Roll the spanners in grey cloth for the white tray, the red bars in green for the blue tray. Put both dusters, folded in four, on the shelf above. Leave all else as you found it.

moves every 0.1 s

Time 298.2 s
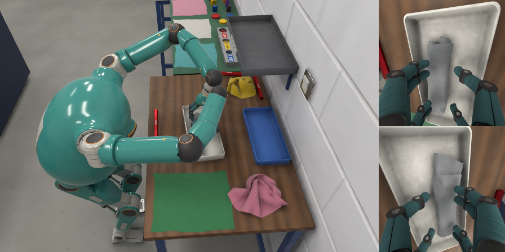C548 R513747464476597498403476491047t500467646i512532647m488532647e499686396 L510748492476597498597524506048t500533646i512468647m488468647e484677553

R500492500500500499500 L500492501500500499500
R499489500501500495500 L499489500501499495500
R497486500501499491500 L497486500501499491500
R495483499501498489500 L495483500501499489500e487479507
R495482499501498488500e492480491 L496482500501498488500
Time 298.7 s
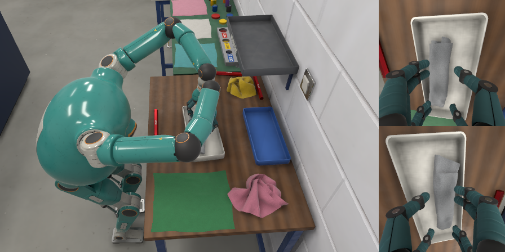C548 R512740464490599499401489490047t500467646i512532647m488532647e497681394 L510741492489599499599511508048t500533646i512468647m488468647e480670556

R496484500501499489500 L496484500501498489500
R498488500501499491500 L497487500501499491500
R499494500 L499494500500500495500
R500498500501500499500 L500498499
R500500500
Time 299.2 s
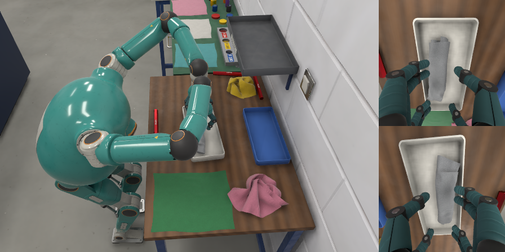C548 R512736464500600500401500489047t500467646i512532647m488532647e495676391 L509737492500600500600500510048t500533646i512468647m488468647e476665558

L500500500
R499500500 L500500501
R494500503 L499499505500504500500
R488500505 L498498509500509500500
R483500507499501500500 L497496513500514500500
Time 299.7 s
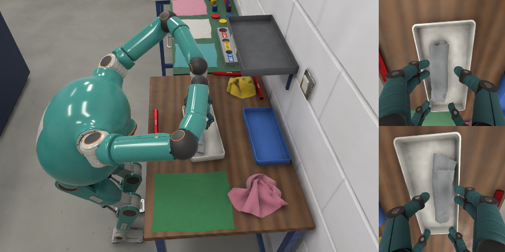C548 R508736465500600500401500489047t500467646i512532647m488532647e495676391 L508736494500600500600500501048t500533646i512468647m488468647e475665560

R481500509t500501500i500499500m500499500 L496496514500517500500
R480500509500501501500 L496495515500517500500
R479500509500501501500t500502500 L496495515501517500500
R479500509500501500500t500501500e499493508 L496496515501517500500
R480500509500501500500 L496496515500517500500
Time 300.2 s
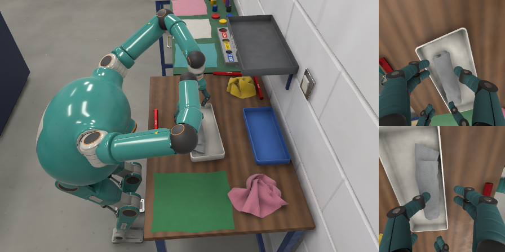C548 R497735470500600500400500491045t500468646i512531647m488531647e495674395 L506733502501600500595500469048t500533646i512468647m488468647e471666567

R480500509500502501500 L496495516500518500500
R479500509i500499500m500499500 L497496516500518500500
R480500509 L496496515500517500500
R480501509500501500500 L495496515500517501500
R480503509 L495497514500517501500
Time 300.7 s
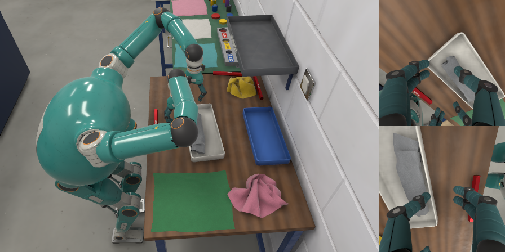C548 R486736475499600500400499493045t500468646i512530647m488531647e495672401 L504731511500600500580500439048t500533646i512468647m488468647e466668575

R481504510500501501500t500501500m500499500e499496513 L495497513500517500500t500499500i500501500m500501500
R481505510 L496497511500517500500e491499508
R480506510 L496498510500517500500
R480507511500499500500 L496498509500517500500
R481508511i500499500 L495500509500517500500
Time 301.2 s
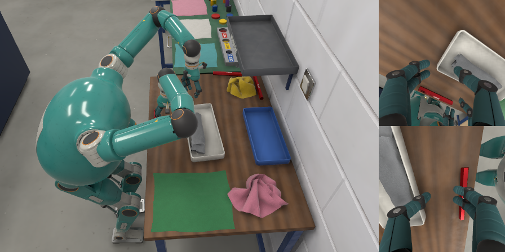C548 R476739481499600499400499493044t500469646i512530647m488530647e495670409 L502730517500600499556499417046t500532646i512469647m488469647e462669580

R481508511 L495499509500517500500
R481509511 L495499509501518500500
R481509511 L495499509501517500500
R481508511m500499500 L494499509500517500500t500499500i500501500m500501500
R481508511e497499519 L494499510500517500500
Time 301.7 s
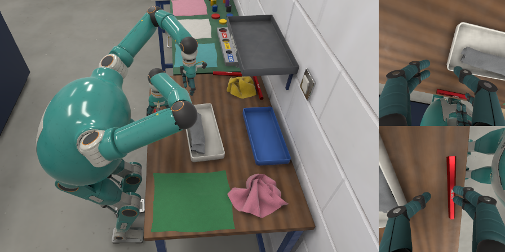C548 R465744487498600500400498493043t500469646i512530647m488530647e494671419 L499729522500600500527500404046t500532646i512469647m488469647e458671584

R482508511e496498519 L495499509500517500500
R485508509500499500500 L496499508500515500500
R488506507 L496500506500511500500
R493503504 L498500503500506500500
hold
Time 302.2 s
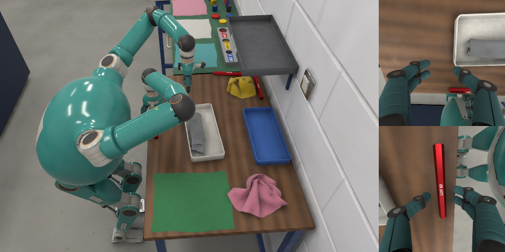C548 R459747491499600499400499492043t500469646i512530647m488529647e493671427 L497729525501600500506500400045t500531646i512470647m488470647e455673587

hold
hold
hold
R500504500t500501500m500499500
R500508500
R500510499t500504499i500497499m500497499
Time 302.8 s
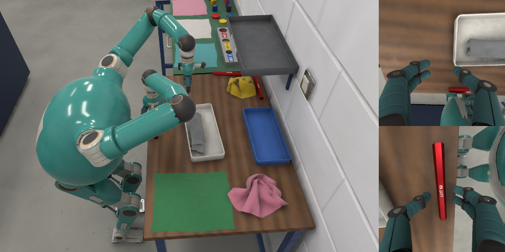C548 R459748491498600499400498492042t500470646i512530647m488529647e493672427 L497729525501600500507500400045t500531646i512470647m488470647e455673587

R501510500t500502500i500497500m500498500
R501510500t500504499m500497499
R500510500t500501500m500499500
R500510500500499500500t500503500i500498500m500498500
R501509500t500500501i500499500m500500501
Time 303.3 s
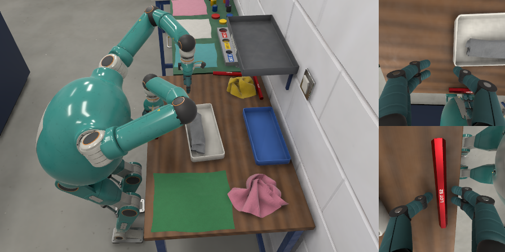C548 R459754491498600499400498491035t500474645i512526647m488526646e494675428 L497729525501600500507500400045t500531646i512470647m488470647e455673587

R501505500t500499500
Rt500499500
Rt500498500
hold
Rt500503500i500496500m500495499
Rt500504500i500495500m500494500
hold
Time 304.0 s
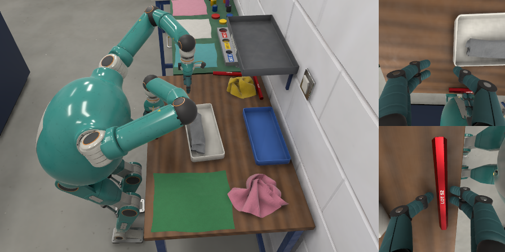C548 R459755491499600500400499491029t500476645i512523647m488522647e495676428 L497729525501600500507500400045t500531646i512470647m488470647e455673587

Rt500504500i500495500m500495500
Rt500504500i500495500m500495500
Rt500504500i500495500m500495500
Rt500504500i500495500m500495500
Rt500504500i500495500m500494500
Rt500500501i500499500m500499500
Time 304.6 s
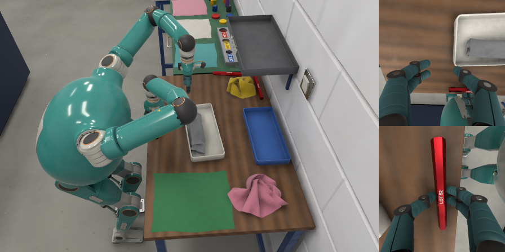C548 R459755491499600500400498491019t500480646i512516647m488516647e495676428 L497729525501600500507500400045t500531646i512470647m488470647e455673587

Rt500508497i500495497m500494497
Rt500516493i500489495m500488495
Rt500522490i500484493m500484493
Rt500520491i500485494
hold
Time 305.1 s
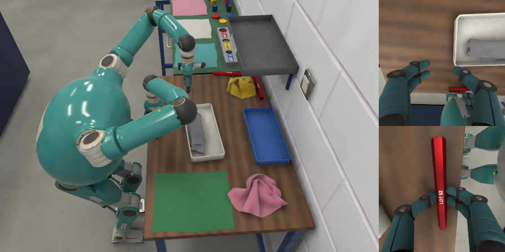C548 R459755491499600500400499491016t500482645i512515646m488515646e495676428 L497729525501600500507500400045t500531646i512470647m488470647e455673587

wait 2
R500498500
R500495500
R500494500e498493498
R500494500
R500493500
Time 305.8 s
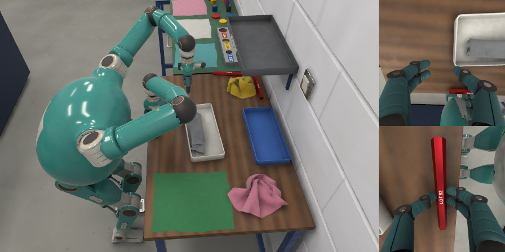C548 R459753491498600499400498491016t500482645i512515646m488515646e494674428 L497729525501600500507500400045t500531646i512470647m488470647e455673587

R500492501
R500491500
R499490500
R499489500
R499490501
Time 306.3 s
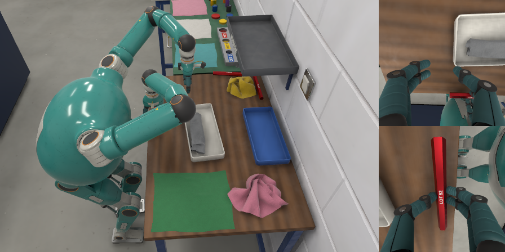C548 R459747491498600500400498491016t500482645i512515646m488515646e493672427 L497729525501600500507500400045t500531646i512470647m488470647e455673587

R500494500
hold
hold
hold
R501498494
R504496488
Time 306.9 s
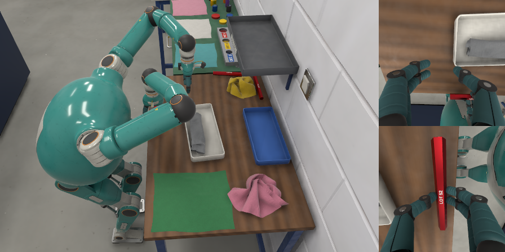C548 R459746490498600499400498491016t500482645i512515646m488515646e493671426 L497729525501600500507500400045t500531646i512470647m488470647e455673587

R507494481 L500500500
R509493475e502495472
R511492471e501494466
R512491468500501500500e500496461
R512492465e499499458
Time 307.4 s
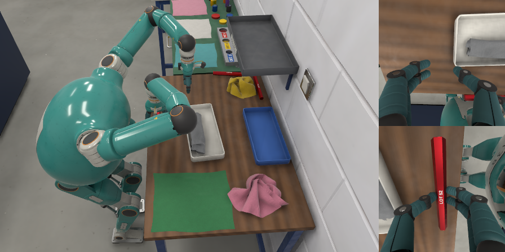C548 R464743477499600500400499492016t500482645i512515646m488515646e494669409 L497729525501600500507500400045t500531646i512470647m488470647e455673587

R512493464e497500457
R513494463e495502455
R513496461e492504453
R513498460e489506452
R514499460e485506452
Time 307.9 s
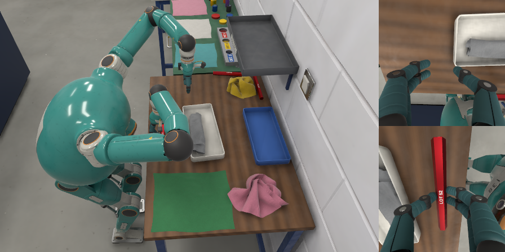C548 R471740455499600500400499492016t500482645i512515646m488515646e490671384 L497729525501600500507500400045t500531646i512470647m488470647e455673587

R514500460500501500500e481507453
R513500460e477506453
R513499460
R514499460
R514499460
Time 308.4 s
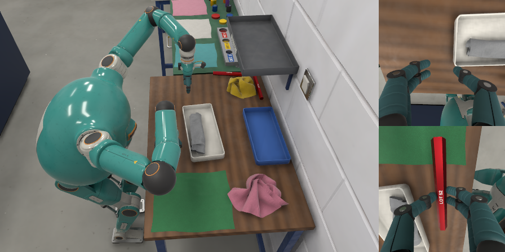C548 R479740433499600500400499493016t500482645i512515646m488515646e477675359 L497729525501600500507500400045t500531646i512470647m488470647e455673587

R514500460
R513501462
R512502465500501500500
R511504470
R509505474
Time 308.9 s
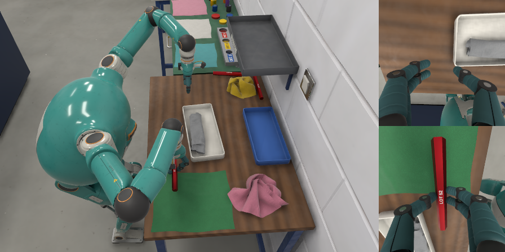C548 R486741413499600500400499494016t500482645i512515646m488515646e461680343 L497729525501600500507500400045t500531646i512470647m488470647e455673587

R509506476
R509508476
R508509477500501500500
R508509477
R509509477
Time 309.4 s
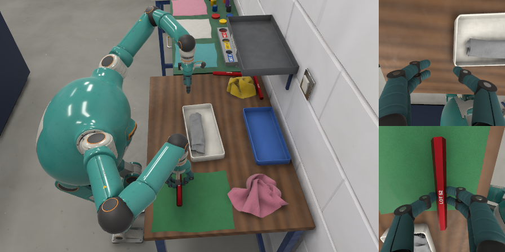C548 R490746400498600500400498495016t500482645i512515646m488515646e451683337 L497729525501600500507500400045t500531646i512470647m488470647e455673587

R509508478
R507507482
R505505487500501500500
R502503493
hold
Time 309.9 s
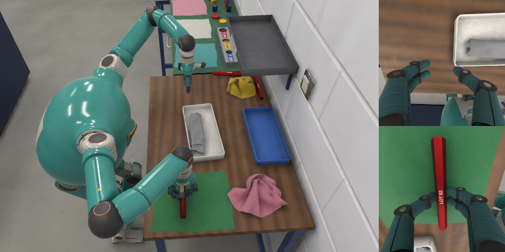C548 R493750391498600500400498496016t500482645i512515646m488515646e445684335 L497729525501600500507500400045t500531646i512470647m488470647e455673587

R500499500
hold
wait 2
R502503500
R503506499500499500500
R503507499
